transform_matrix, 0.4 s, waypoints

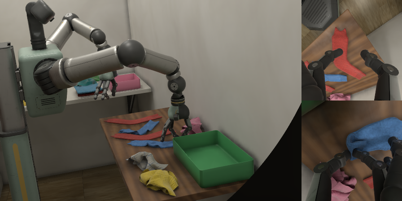R 572 -273 30, -1 0 -100, -91 41 1, 0, tips 0 -10 144, 23 78 145, 0 7 145, -23 78 145. L 382 236 133, 0 -1 -100, 72 69 0, 36, tips 0 28 145, 23 -102 129, 0 -26 147, -23 -103 129. Base. Camera -3 -1859 686, 27 92 -27, 95 -30 -9
right matrix: -0.410 -0.912 -0.006 0.572 -0.912 0.410 0.004 -0.273 -0.001 0.007 -1.000 0.030; gripper: 0.000; thumb: 0.000 -0.010 0.144; index: 0.023 0.078 0.145; middle: 0.000 0.007 0.145; ring: -0.023 0.078 0.145
left matrix: -0.694 0.720 0.003 0.382 0.720 0.694 -0.006 0.236 -0.007 -0.002 -1.000 0.133; gripper: 0.036; thumb: 0.000 0.028 0.145; index: 0.023 -0.102 0.129; middle: 0.000 -0.026 0.147; ring: -0.023 -0.103 0.129
base: 0.000 0.000 0.000

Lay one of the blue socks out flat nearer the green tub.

right matrix: -0.206 -0.979 -0.004 0.573 -0.979 0.206 0.003 -0.275 -0.002 0.005 -1.000 0.031; thumb: 0.000 -0.003 0.141; middle: 0.000 -0.002 0.141
left matrix: -0.694 0.720 0.003 0.382 0.720 0.694 -0.007 0.236 -0.007 -0.003 -1.000 0.133; thumb: 0.000 0.027 0.145; ring: -0.023 -0.102 0.130
